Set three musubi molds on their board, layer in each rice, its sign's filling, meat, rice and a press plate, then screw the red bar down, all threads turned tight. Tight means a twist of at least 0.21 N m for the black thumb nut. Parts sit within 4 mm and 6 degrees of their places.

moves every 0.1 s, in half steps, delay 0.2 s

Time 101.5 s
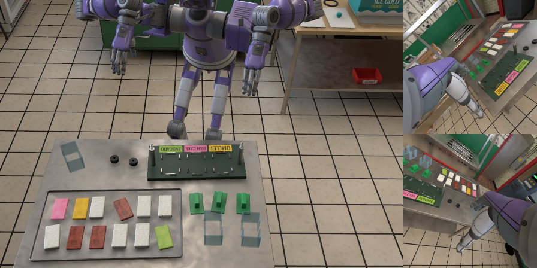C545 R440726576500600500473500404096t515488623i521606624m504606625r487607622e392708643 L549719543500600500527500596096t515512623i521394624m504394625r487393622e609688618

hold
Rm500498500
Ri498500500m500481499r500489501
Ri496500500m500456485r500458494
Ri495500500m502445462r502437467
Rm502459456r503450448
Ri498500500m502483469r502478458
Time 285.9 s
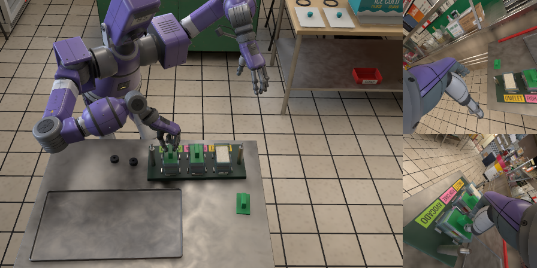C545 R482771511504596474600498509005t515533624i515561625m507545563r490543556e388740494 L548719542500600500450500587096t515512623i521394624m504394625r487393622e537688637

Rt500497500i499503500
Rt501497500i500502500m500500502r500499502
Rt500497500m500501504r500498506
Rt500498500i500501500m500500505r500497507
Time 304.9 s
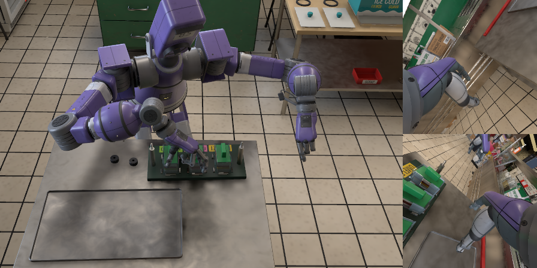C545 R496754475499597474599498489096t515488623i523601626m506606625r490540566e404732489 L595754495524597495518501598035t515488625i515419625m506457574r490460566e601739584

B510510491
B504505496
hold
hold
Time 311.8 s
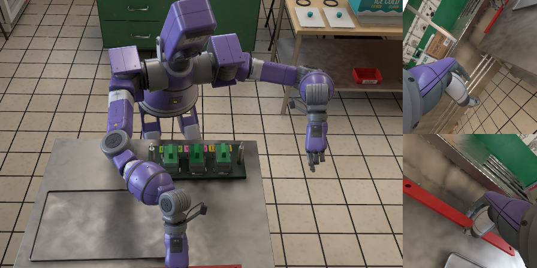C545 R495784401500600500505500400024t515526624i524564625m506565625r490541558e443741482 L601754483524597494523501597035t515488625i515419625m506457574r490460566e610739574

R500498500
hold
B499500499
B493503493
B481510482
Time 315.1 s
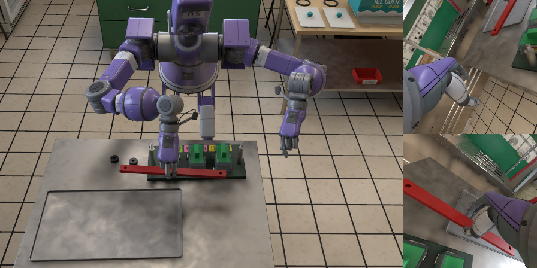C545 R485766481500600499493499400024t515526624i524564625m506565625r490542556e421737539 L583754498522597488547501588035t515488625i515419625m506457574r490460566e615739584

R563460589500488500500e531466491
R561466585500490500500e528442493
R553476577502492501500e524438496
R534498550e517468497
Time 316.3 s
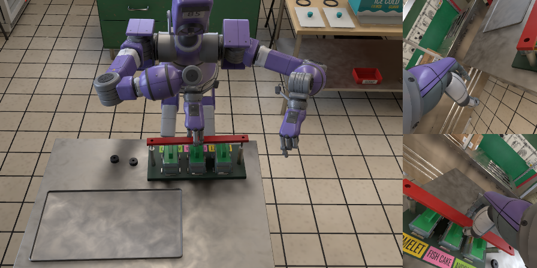C545 R506758511500600500506500400024t515526624i524564625m506565625r490542556e430726537 L583754498522597488547501588035t515488625i515419625m506457574r490460566e615739584

R498498499501502503500
R499498497500502504500
R500498496501500507500e504486500
R500498496501500507500t500511497r500501500e506478501
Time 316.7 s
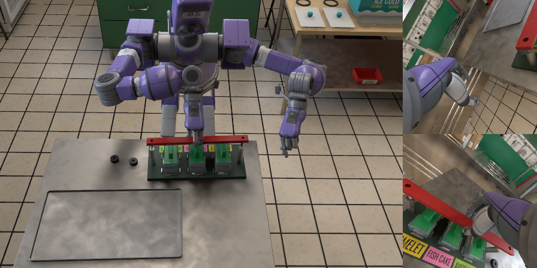C545 R505758511499600501505501400024t515526624i524564625m506565625r490542556e430726537 L583754498522597488547501588035t515488625i515419625m506457574r490460566e615739584

R499500497e499480502
R500504500e499486502
R499504502e495492502
R500504504
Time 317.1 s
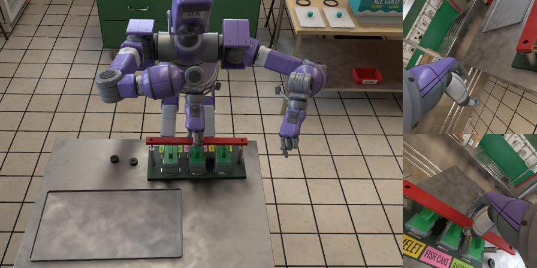C545 R505759510496600501505501400024t515526624i524564625m506565625r490543556e431723537 L583754498522597488547501588035t515488625i515419625m506457574r490460566e615739584

R499502506
R500502504
R500504504
R500504504
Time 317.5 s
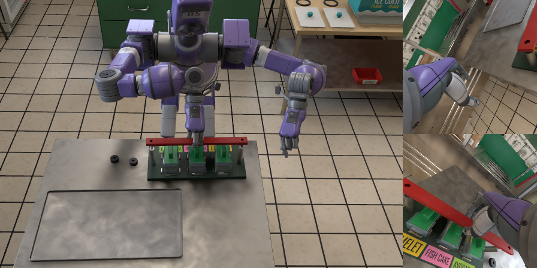C545 R505760511496600501505501400024t515526624i524564625m506565625r490543556e431722537 L583754498522597488547501588035t515488625i515419625m506457574r490460566e615739584

R498504504501500498500
R497504501500500496500
R499504497
R502502496
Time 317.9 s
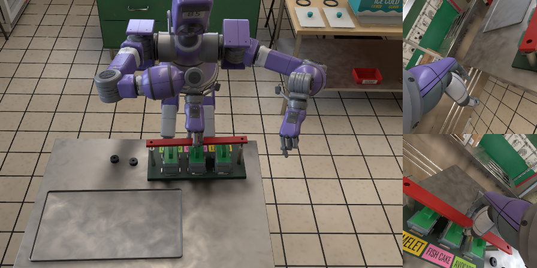C545 R505761511496600501505501400024t514526624i524564625m506565625r490543556e430723537 L583754498522597488547501588035t515488625i515419625m506457574r490460566e615739584

R502502496
R500502496
R500502496
R499502497501500498500
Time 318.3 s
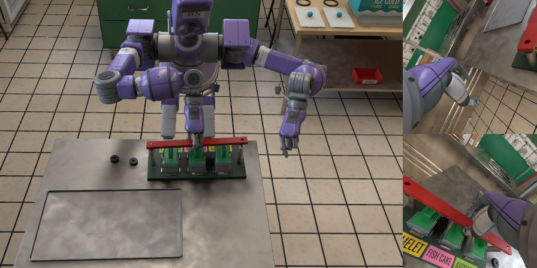C545 R505762511498600501505501400024t514526624i524564625m506565625r490543556e430724537 L583754498522597488547501588035t515488625i515419625m506457574r490460566e615739584

R500504500
R499504502
hold
hold
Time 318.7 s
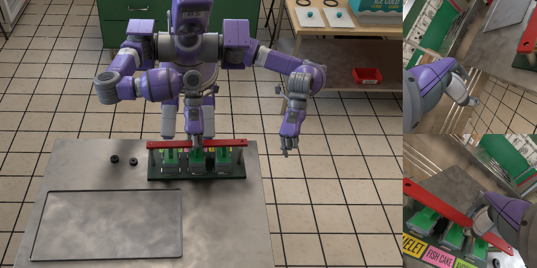C545 R505763511499600501505501400024t515526624i524564625m506565625r490543556e429725537 L583754498522597488547501588035t515488625i515419625m506457574r490460566e615739584

R499498502
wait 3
R500504500
R500512500
R500516500
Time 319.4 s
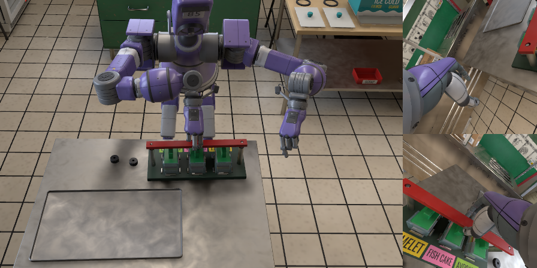C545 R505763511498600501505501400024t515526624i524564625m506565625r490543556e429725537 L583754498522597488547501588035t515488625i515419625m506457574r490460566e615739584

R500516500t501508498i499495499m500496498
Rt500503500i500498500m500499500
Rt500499500i500501500m500501500
Rt500499500m500502500
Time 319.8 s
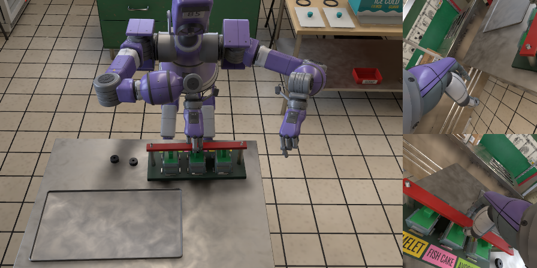C545 R505766511498600501505501400024t515526624i524564625m506565625r490543556e429727537 L583754498522597488547501588035t515488625i515419625m506457574r490460566e615739584

Rt500499500i500502500m500502500
Rt500498500i500503500m500503500
Rt500495500i500507500m500507500r500499502
Rt500494500i500509500m500508500r500499505
Rt500496500r500497506
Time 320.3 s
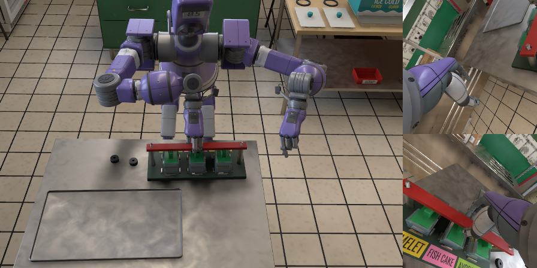C545 R505766511498600501505501400029t514523624i524567626m506567625r490543556e429727537 L583754498522597488547501588035t515488625i515419625m506457574r490460566e615739584

Ri500503500r500498506
Rr500499505
Rt501500500r500500504
hold
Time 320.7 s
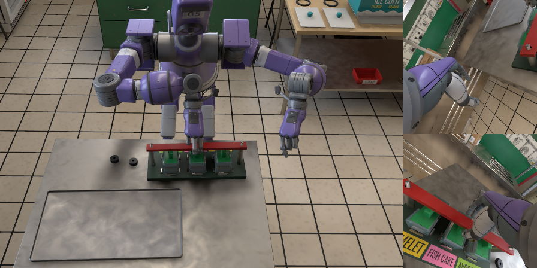C545 R505766511498600501505501400042t514518624i524575626m506575625r490540562e429727537 L583754498522597488547501588035t515488625i515419625m506457574r490460566e615739584

R500498500
hold
hold
hold
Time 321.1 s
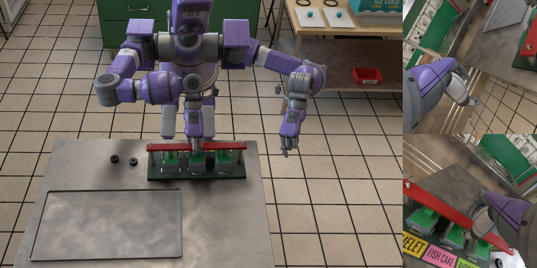C545 R505766511498600501505501400042t515518624i524575626m506575625r490540566e429727537 L583754498522597488547501588035t515488625i515419625m506457574r490460566e615739584

R497488501
R491476500498496499500
R463470502498482499500
R432474507500468500500e412494530
R400480509501454498500e373504554
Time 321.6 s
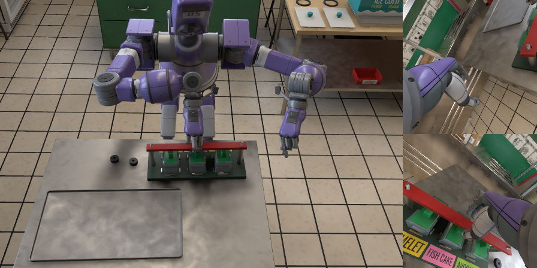C545 R504764511499600501506501400042t515518624i524575626m506575625r490540566e428726537 L583754498522597488547501588035t515488625i515419625m506457574r490460566e615739584

R383484512501446498500e356516576
R371486513501440498500e354520598
R371486513500440500500
R374488512502440501500
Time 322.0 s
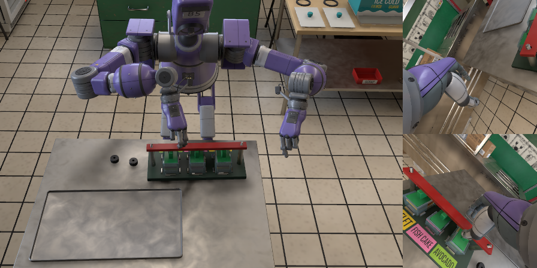C545 R486759512499600500534501406042t515518624i524575626m506575625r490540566e405727547 L583754498521597488547501588035t515488625i515419625m506457574r490460566e615739584

R372488511502440501500
R373486509500440500500
R370490510500440500500
R375506510500440500500
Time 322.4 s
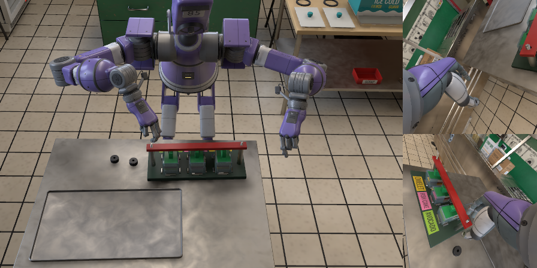C545 R460757515499600500570501429042t515518624i524575626m506575625r490540566e382730569 L583754498522597488547501588035t515488625i515419625m506457574r490460566e615738584

R386528509502446501500
R420568505502460501500
R452602503502476501500
R481608502
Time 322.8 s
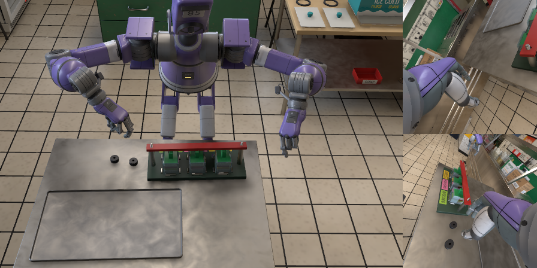C545 R435757517500600499593500463042t515518624i524575626m506575625r490540566e375733583 L583754498522597488547501588035t515488625i515419625m506457574r490460566e615738584

R493594501e495514515
R500570500e497504505
R500542500e500502500
R500518500e500502500
